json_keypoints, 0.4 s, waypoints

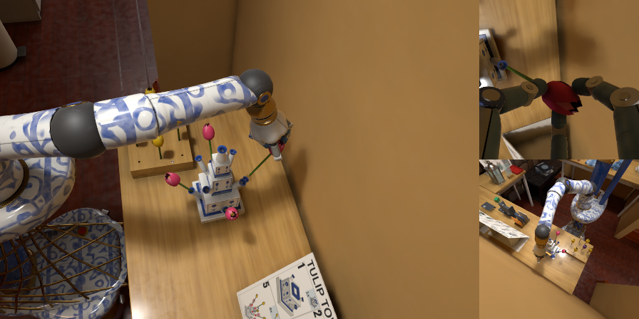R 748 -45 1018, 35 0 -94, 78 -55 29, 32, tips 0 -23 146, 21 12 147, -21 12 147. Base. Camera 478 -503 1794, 19 48 -86, 97 -22 9
{"arm": {"points": [706.8, -45.0, 1130.9, 728.2, -31.1, 1010.8, 768.6, -59.5, 1025.9], "thumb": [0.0, -23.4, 146.3], "index": [20.9, 12.2, 146.6], "middle": [-20.8, 11.8, 146.9]}, "base": [0.0, 0.0, 0.000]}

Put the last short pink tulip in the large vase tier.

{"arm": {"points": [702.0, -41.8, 1117.5, 728.6, -34.1, 999.3, 757.6, -53.8, 1010.3], "thumb": [0.0, -19.9, 145.2], "index": [15.2, 10.5, 144.6], "middle": [-13.1, 9.6, 144.0]}, "base": [0.1, 0.0, 0.000]}
